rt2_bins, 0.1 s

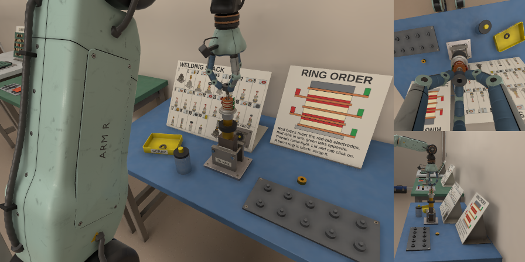R 483 51 307, 1 0 -100, 61 79 0, 24, tips 0 -20 147, 17 10 146, -18 10 146. Base. Camera -42 -220 559, 66 50 -57, 55 -83 -8

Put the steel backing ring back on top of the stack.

0 128 128 128 126 120 128 238 128 128 128 128 128 128 128 128 128 128 128 128
